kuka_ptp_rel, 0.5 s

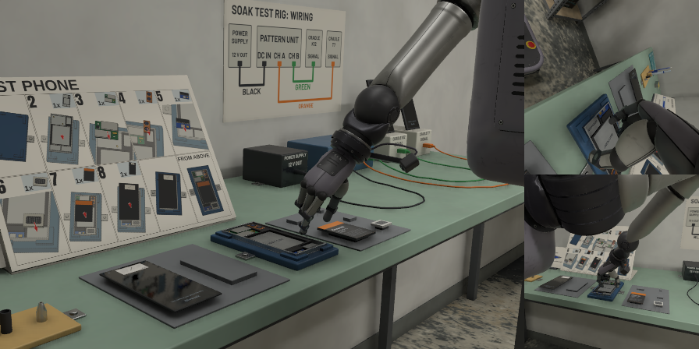R joints 124 38 27 125 -111 -9 -10, 414 -65 52, 37 -10 -92, -7 99 -13, 32, tips 12 9 104, 12 70 105, 5 37 62, -9 34 56. Torso joints 764. Base. Camera -155 598 310, 71 -68 -21, -69 -73 2

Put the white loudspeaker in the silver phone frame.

PTP_REL {A1 11.82, A2 -1.34, A3 -29.66, A4 -3.86, A5 -9.80, A6 28.88, A7 -1.21}
GRIP(31.8)
